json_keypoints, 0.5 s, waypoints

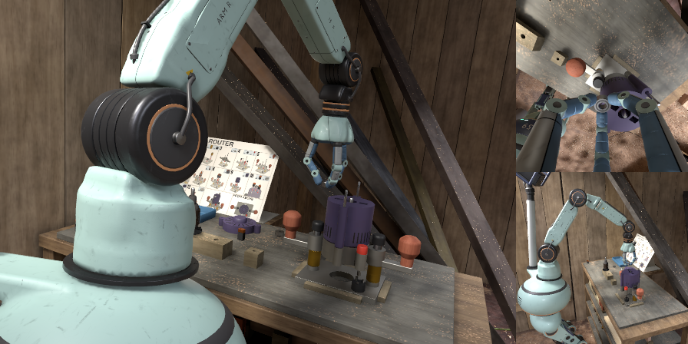R 416 -250 247, 1 0 -100, -20 -98 0, 20, tips 0 -17 146, 16 9 146, -16 9 145. Base. Camera -511 -214 422, 97 13 -18, 15 -98 9
{"arm": {"points": [415.2, -250.6, 367.3, 420.0, -230.5, 247.4, 412.0, -270.1, 247.2], "thumb": [0.0, -17.4, 145.8], "index": [16.0, 9.3, 146.1], "middle": [-16.1, 9.2, 145.4]}, "base": [0.0, 0.0, 0.000]}

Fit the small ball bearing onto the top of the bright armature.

{"arm": {"points": [388.1, -307.4, 368.2, 390.9, -295.0, 248.2, 385.8, -320.3, 248.3], "thumb": [0.0, -10.1, 142.3], "index": [5.9, 3.3, 141.0], "middle": [-7.4, 4.1, 140.9]}}
